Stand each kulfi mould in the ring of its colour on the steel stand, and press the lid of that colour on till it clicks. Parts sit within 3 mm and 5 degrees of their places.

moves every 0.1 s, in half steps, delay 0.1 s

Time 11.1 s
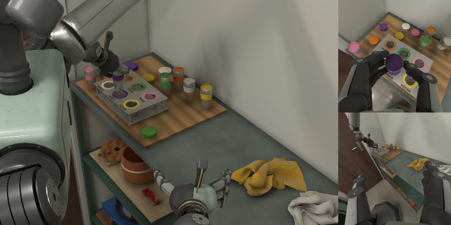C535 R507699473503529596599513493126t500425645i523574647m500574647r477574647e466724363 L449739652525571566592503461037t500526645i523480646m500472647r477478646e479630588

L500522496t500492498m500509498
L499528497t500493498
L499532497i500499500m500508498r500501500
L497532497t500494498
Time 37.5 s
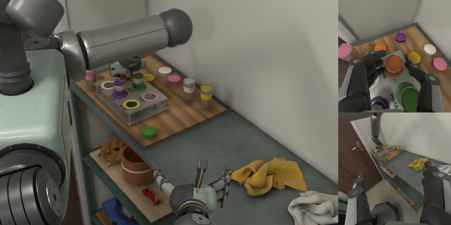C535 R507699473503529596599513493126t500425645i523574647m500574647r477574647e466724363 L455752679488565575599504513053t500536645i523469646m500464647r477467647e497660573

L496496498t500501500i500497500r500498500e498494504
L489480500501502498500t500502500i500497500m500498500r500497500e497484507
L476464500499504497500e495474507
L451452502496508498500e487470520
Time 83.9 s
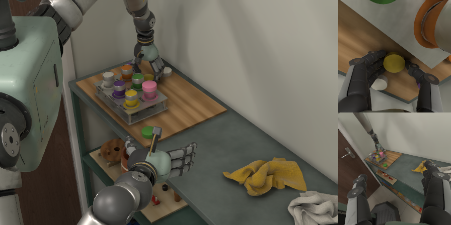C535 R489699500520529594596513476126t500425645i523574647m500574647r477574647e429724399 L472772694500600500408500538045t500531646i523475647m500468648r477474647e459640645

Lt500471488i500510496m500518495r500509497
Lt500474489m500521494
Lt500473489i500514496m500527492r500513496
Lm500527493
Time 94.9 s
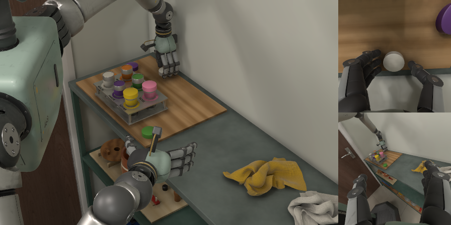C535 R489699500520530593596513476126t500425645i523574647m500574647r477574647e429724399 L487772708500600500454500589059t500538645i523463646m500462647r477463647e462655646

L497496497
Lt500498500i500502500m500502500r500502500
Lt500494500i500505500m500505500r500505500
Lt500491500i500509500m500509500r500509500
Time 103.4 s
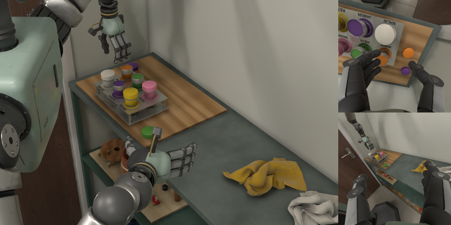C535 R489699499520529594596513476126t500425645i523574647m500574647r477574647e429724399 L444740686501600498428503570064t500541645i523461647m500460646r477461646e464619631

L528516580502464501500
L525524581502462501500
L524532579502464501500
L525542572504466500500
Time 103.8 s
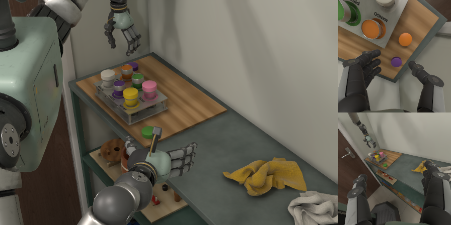C535 R489699500520529594596513476126t500425645i523574647m500574647r477574647e429724399 L451746706500600498411501545064t500541645i523461647m500460646r477461646e454628643

L522554564504466500500
L517562551502468501500
L508554532502476501500
L502540514503486499500
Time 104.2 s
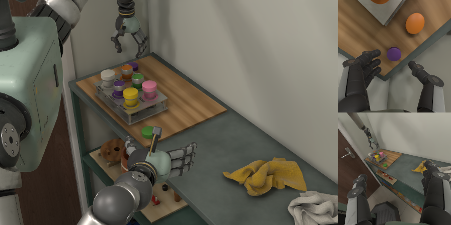C535 R489699500520530593596513476126t500425645i523574647m500574647r477574647e429724399 L455758718499600499403500524064t500541645i523461647m500460646r477461646e447641651

L499518502
hold
hold
L499498497
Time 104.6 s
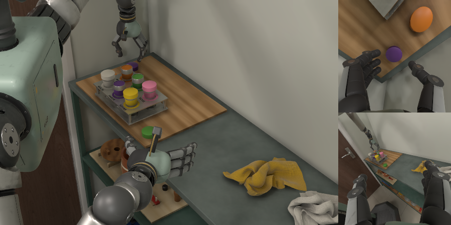C535 R489699499520529594596513476126t500425645i523574647m500574647r477574647e429724399 L455761718500600500402500522064t500541645i523461647m500460646r477461646e447643652

L499502497
L497512497
L498524495
L500536496
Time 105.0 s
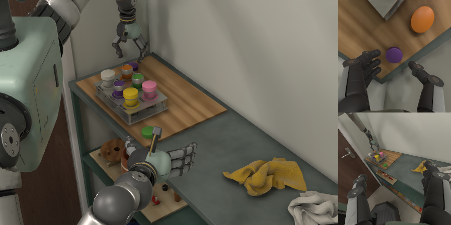C535 R489699500520530594596513476126t500425645i523574647m500574647r477574647e429724399 L455764718500600500402500522064t500541645i523461647m500460646r477461646e446645653

L499542497t500498500i500502500m500502500r500502500
L498534499t500497500i500501500m500501500r500501500
L496524498t500492500i500504500m500504500r500504500
Lt500499500i500501500m500501500r500501500
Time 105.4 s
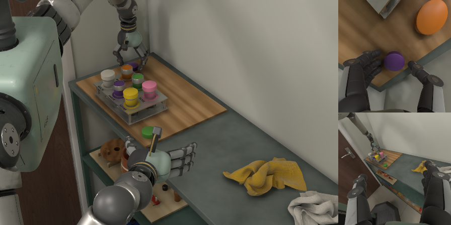C535 R489699500520530593596513476126t500425645i523574647m500574647r477574647e429724399 L455772718500600500402500522060t500539645i523462647m500461646r477462646e445651654

L497500497m500501500
hold
Lt500498500i500502500m500502500r500502500
Lt500494500i500505500m500505500r500505500
Lt500491500i500509500m500508500r500508500
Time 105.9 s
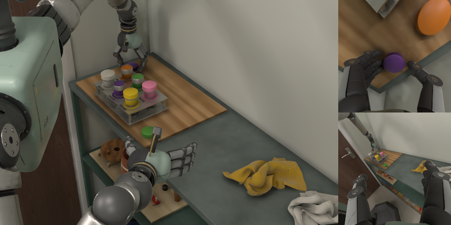C535 R489699499520529594596513476126t500425645i523574647m500574647r477574647e429724399 L455772718500600500402500522058t500538645i523463647m500463646r477463646e445652654

Lt500489500i500511500m500510500r500511500
Lt500489500i500511500m500512500r500511500
Lt500494498i500502499m500503499r500502499
Lt500483494i500505498m500510497r500504498
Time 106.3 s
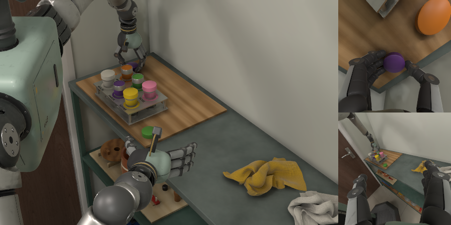C535 R489699500520529594596513476126t500425645i523574647m500574647r477574647e429724399 L455772718500600500402500522045t500531645i523475647m500468647r477475646e445652654

Lt500473489i500509496m500517495r500509497
Lt500474490i500510497m500520495r500511497
Lt500473490i500513497m500525494r500514497
hold
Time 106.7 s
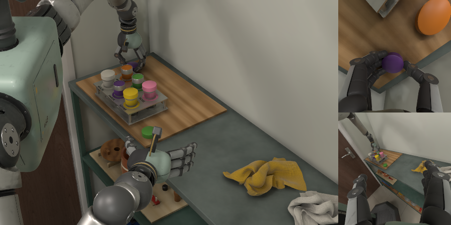C535 R489699500520530594596513476126t500425645i523574647m500574647r477574647e429724399 L455772718500600500402500522042t500526643i523476645m500466647r477476645e445652654

hold
Li500511497
L499494497
L497478497
L499460493500496500500
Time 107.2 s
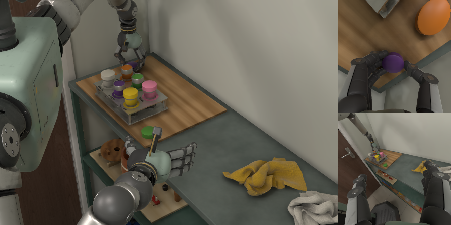C535 R489699500520530594596513476126t500425645i523574647m500574647r477574647e429724399 L455772717500600500402500522042t500527644i523477645m500467647r477477646e445651654

L498436484500492500500
L496418470500486500500
L493416451500482500500
L492424433500478500500
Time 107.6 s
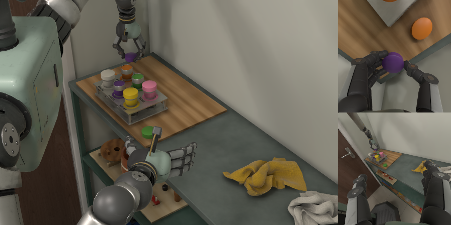C535 R489699500520529594596513476126t500425645i523574647m500574647r477574647e429724399 L455756711500600500401500512042t500527644i523477645m500467647r477477646e449634648

L490436419501476498500
L489448412499476497500
L488458407498476499500
L490466404498476499500
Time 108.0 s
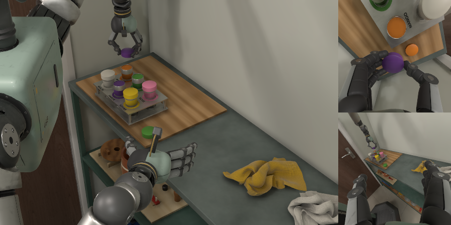C535 R489699500520529594596513476126t500425645i523574647m500574647r477574647e429724399 L453744693502600501400502494042t500527644i523477645m500467647r477477646e453616637

L489474401500474500500
L488480399500474500500
L488484399498474499500
L488490399498472499500
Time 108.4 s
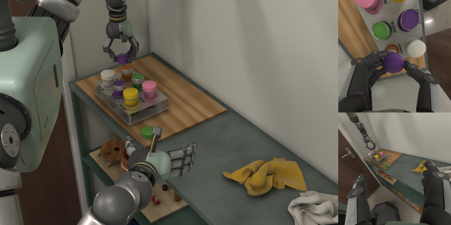C535 R489699499520529594596513476126t500425645i523574647m500574647r477574647e429724399 L451740672502600502403502475042t500527644i523477645m500467647r477477646e455605625

L488496403498472499500
L490502415499474497500
L492506444501480498500
L494506469500486500500
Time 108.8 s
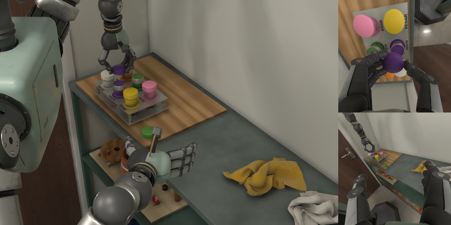C535 R489699499520529594596513476126t500425645i523574647m500574647r477574647e429724399 L450740655503600502409504458042t500527644i523477645m500467647r477477646e456600619

L497504488498492499500
hold
hold
hold
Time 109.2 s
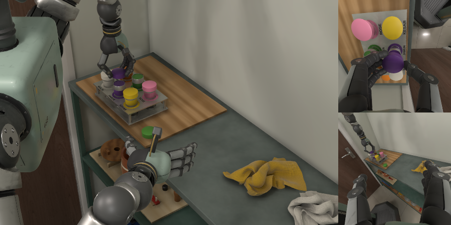C535 R489699500520529594596513476126t500425645i523574647m500574647r477574647e429724399 L449741653503600502411504454042t500527644i523477645m500467647r477477646e456600619

hold
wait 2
L497500501
hold
hold
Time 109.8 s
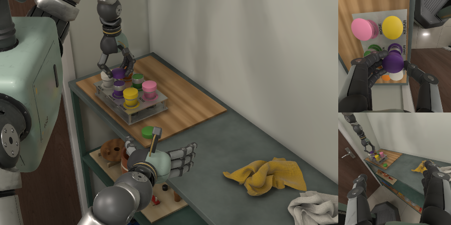C535 R489699499520529594596513476126t500425645i523574647m500574647r477574647e429724399 L449741653503600502411504454042t500527644i523477645m500467647r477477646e456600619

hold
L496510498
L495520498503500499500
L495528498e498518523
L496528498501500498500e498520525
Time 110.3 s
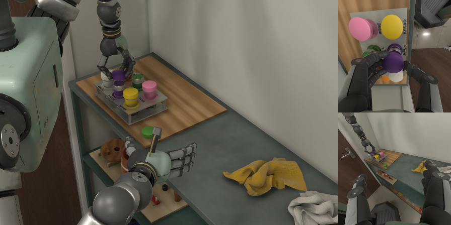C535 R489699499520529594596513476126t500425645i523574647m500574647r477574647e429724399 L449744653503600503411504454042t500527644i523477645m500467647r477477646e456603622

L498524499
L496516498
L499514497
L498510499
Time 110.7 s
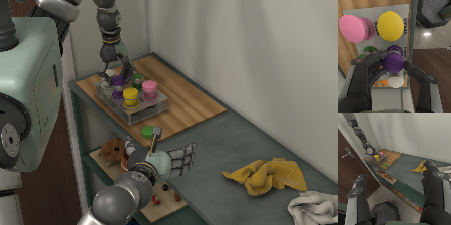C535 R489699500520529594596513476126t500425645i523574647m500574647r477574647e429724399 L449749653504600503411505454042t500527644i523477645m500467647r477477646e457606626

L498506499
hold
Lt500474490i500510497m500525493r500512496
hold
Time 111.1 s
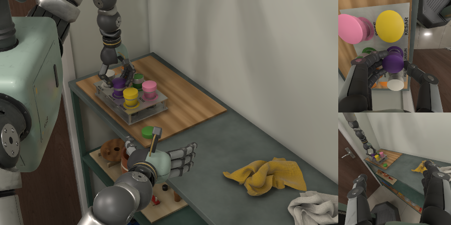C535 R489699499520529594596513476126t500425645i523574647m500574647r477574647e429724399 L449750653504600503411505454042t500527644i523477645m500467647r477477646e457607626

hold
L498502499
L498506499
L496510498
L496510498
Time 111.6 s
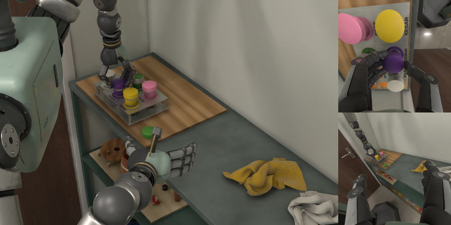C535 R489699499520529594596513476126t500425645i523574647m500574647r477574647e429724399 L449751653504600503411505454042t500527644i523478645m500467647r477477645e457608627

L496512498
L498518499
L498520499
L499500502500500500500t500472489i500510497m500521496r500511497
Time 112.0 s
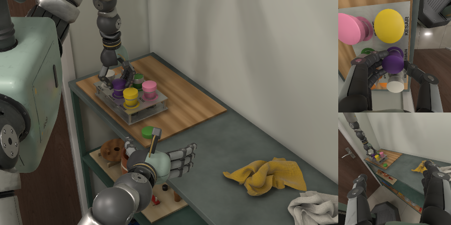C535 R489699499520529594596513476126t500425645i523574647m500574647r477574647e429724399 L449752653504600504411505454042t500527644i523478645m500467646r477477645e458609628

L497500501
hold
hold
hold
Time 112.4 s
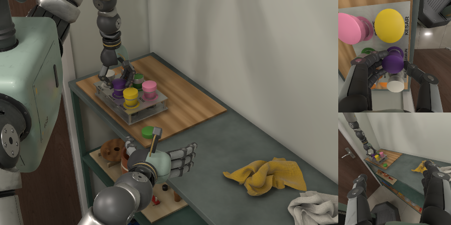C535 R489699499520529594596513476126t500425645i523574647m500574647r477574647e429724399 L449752653504600503411505454042t500527644i523478645m500467647r477477645e457608627

hold
L498500499t500475490m500520495r500510497
Lt500488497i500505499m500509499r500505499
Lt500501500i500500501m500500501r500500501
L498498499i500499500m500499500r500499500
L497496501
Lt500500499i500499499m500499499r500499499
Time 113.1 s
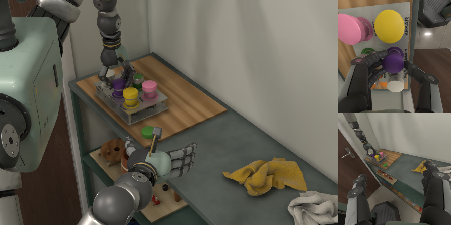C535 R489699499520529594596513476126t500425645i523574647m500574647r477574647e429724399 L449752653504600503411505454046t500529644i523476646m500465647r477475646e458608627

L498496499t500501500i500498500m500499500r500498500
Lt500506500i500493500m500495500r500493500
Lt500509501i500487501m500494500r500488501
Lm500496500
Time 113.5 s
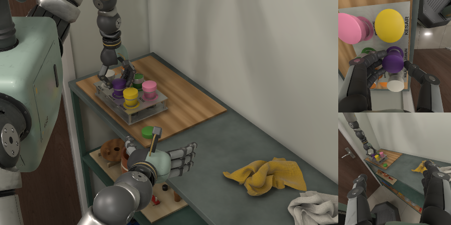C535 R489699500520529594596513476126t500425645i523574647m500574647r477574647e429724399 L449751653504600503411505454052t500532644i523472646m500462647r477471646e457608627

Lt500505501i500494501m500499500r500495501
L498496499
L500482496500504500500t500504500i500497500m500498500r500497500
L504466486500510500500t500504500i500497500
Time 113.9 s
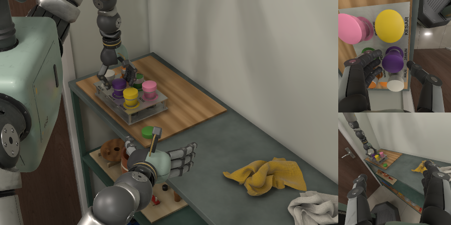C535 R489699499520529594596513476126t500425645i523574647m500574647r477574647e429724399 L449751653504600503411505454060t500538645i523463647m500460647r477463647e457607627

L517458466499520502500m500499500r500497500
L532464446499528502500m500501500
L544480430499532502500
L548498421499534502500
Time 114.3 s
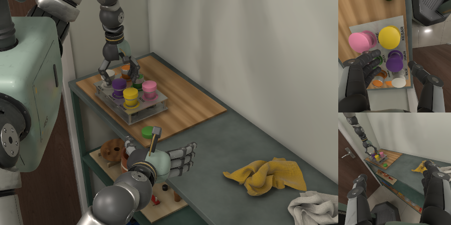C535 R489699499520529594596513476126t500425645i523574647m500574647r477574647e429724399 L454743645504600503405504469065t500541645i523461647m500459647r477460647e461600614

L552516418499536502500e539504456
L551526420499534502500
L550534421499532502500
L546540424499532502500
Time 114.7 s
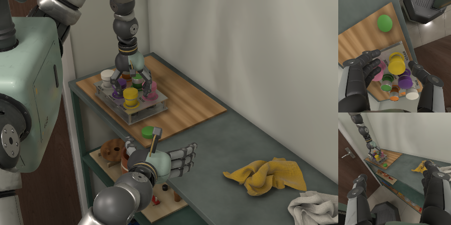C535 R489699499520529594596513476126t500425645i523574647m500574647r477574647e429724399 L465746630502600502400502492064t500541645i523461647m500459647r477460647e468601607

L542548433499532502500e569550447
L535550445497528501500e576562431
L521544461497522501500e566562435
L509532480497514501500e544548454
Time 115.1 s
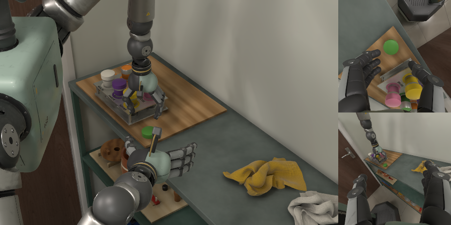C535 R489699499520529594596513476126t500425645i523574647m500574647r477574647e429724399 L474757615501600501401501515064t500541645i523461647m500459647r477460647e483612595

L501516492498508499500
L498504499
hold
hold
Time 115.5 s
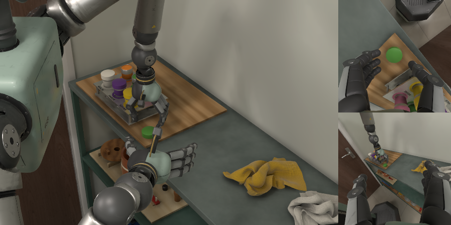C535 R489699499520529594596513476126t500425645i523574647m500574647r477574647e429724399 L476761613500600500402500522064t500541645i523461647m500459647r477460647e489618589

hold
hold
hold
L499500502
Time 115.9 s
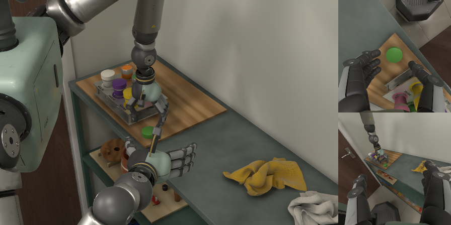C535 R489699499520529594596513476126t500425645i523574647m500574647r477574647e429724399 L476761613500600500402500522064t500541645i523461647m500459647r477460647e489618589

hold
hold
hold
L497512501e516522483
